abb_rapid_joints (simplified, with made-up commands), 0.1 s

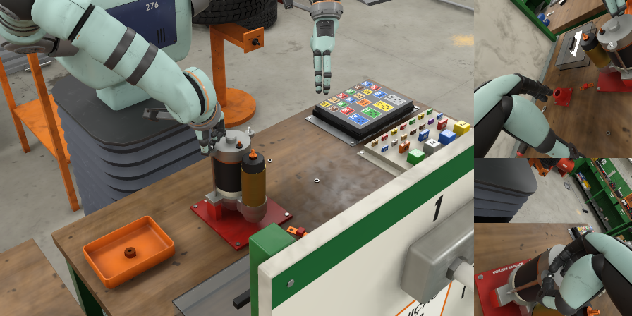R joints 126 42 -131 97 -15 56 60, 420 -47 179, 0 0 -100, -51 86 0, 3, tips 15 27 90, 15 48 91, 5 36 62. L joints 116 90 -105 124 110 -48 30, 443 213 252, 0 0 -100, -77 64 0, 81, tips 13 10 103, 18 -89 104, 3 -90 105. Torso joints 278. Base. Camera 1133 -520 795, -64 48 -60, 62 79 -3
T_ROB_R: MoveAbsJ [125.8,41.9,-130.5,96.5,-14.9,55.9,60.3], v10, fine, tool0;
T_ROB_R: g_MoveTo 2.8;
T_ROB_R: Set_thumb [14.5,26.5,90.4];
T_ROB_R: Set_index [15.4,47.6,91.5];
T_ROB_R: Set_middle [5.4,36.3,62.1];
T_ROB_L: MoveAbsJ [115.6,89.6,-104.9,124.2,110.2,-47.9,30.0], v10, fine, tool0;
T_ROB_L: g_MoveTo 80.6;
T_ROB_L: Set_thumb [12.6,10.3,103.2];
T_ROB_L: Set_index [17.9,-89.5,104.1];
T_ROB_L: Set_middle [3.5,-89.5,105.2];
Set_torso [278.3];
Set_base [0.0,0.0,0.0];

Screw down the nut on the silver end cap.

T_ROB_R: MoveAbsJ [125.7,41.8,-130.5,96.3,-14.8,56.0,60.3], v10, fine, tool0;
T_ROB_R: g_MoveTo 0.0;
T_ROB_R: Set_thumb [15.5,34.7,87.3];
T_ROB_R: Set_index [16.3,41.5,87.8];
T_ROB_R: Set_middle [5.4,36.3,59.1];
T_ROB_L: MoveAbsJ [115.5,89.5,-104.9,124.0,110.3,-47.9,29.9], v10, fine, tool0;
T_ROB_L: Set_thumb [12.7,10.3,103.2];
T_ROB_L: Set_index [17.9,-89.4,104.1];
T_ROB_L: Set_middle [3.5,-89.7,105.1];
Set_base [0.0,0.1,0.0];
